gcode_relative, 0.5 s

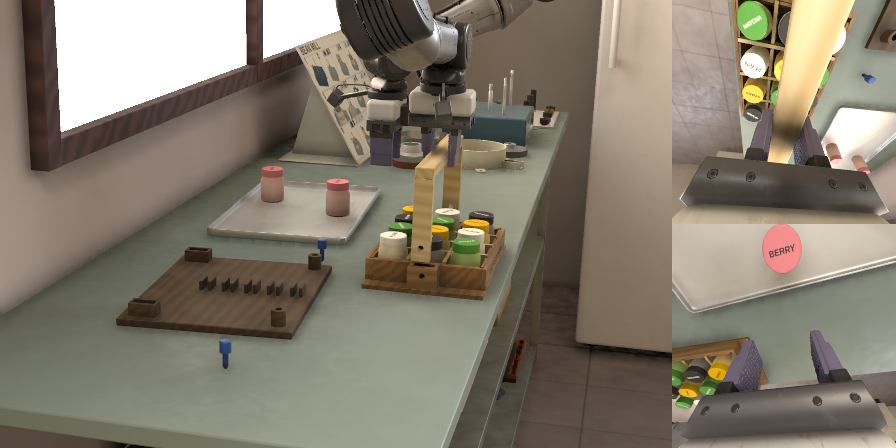R 132 -208 126, 0 0 -100, 29 -96 1, 60. L -67 -21 180, 2 -5 -100, 96 27 0, 27. Base. Camera -806 1523 539, 50 -83 -27, -85 -52 2

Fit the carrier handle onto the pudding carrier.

T1 G91 G1 X1.6 Y18.3 Z-6.7 A0.2 B0.4 C20.3 S60.3
T2 G91 G1 X0.0 Y0.0 Z0.0 A0.0 B0.0 C0.0 S0.5
